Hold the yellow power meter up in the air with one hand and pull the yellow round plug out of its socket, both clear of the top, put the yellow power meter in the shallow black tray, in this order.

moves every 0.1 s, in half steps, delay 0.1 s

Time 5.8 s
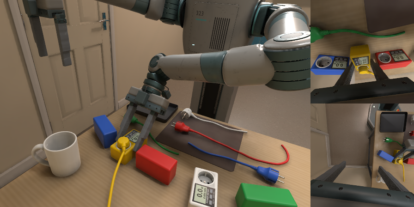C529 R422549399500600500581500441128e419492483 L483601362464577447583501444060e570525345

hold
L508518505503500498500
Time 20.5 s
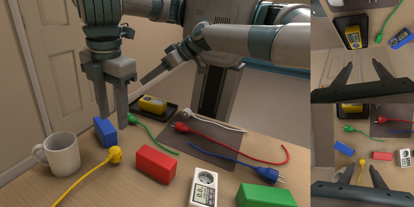C529 R477573352503600506581502441056e451502430 L496571426435568533456501410078e590515337

hold
hold
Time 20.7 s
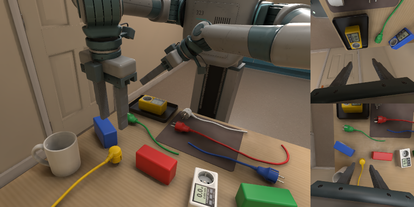C529 R477573352503600506581502441056e451502430 L496571426435568533456501410078e590515337

done
